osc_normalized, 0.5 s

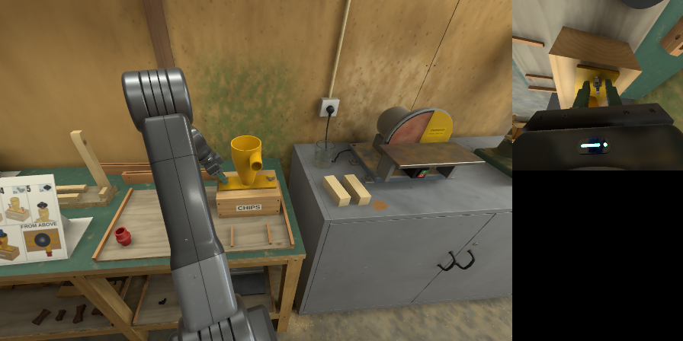R 625 -101 154, 5 -42 -91, 99 12 0, 28. Base. Camera -85 -25 729, 76 -23 -61, -29 -96 0

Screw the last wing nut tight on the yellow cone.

[0.001, 0.002, 0.001, 0.000, -0.006, 0.001, -0.69, 0.000, 0.000, 0.000]
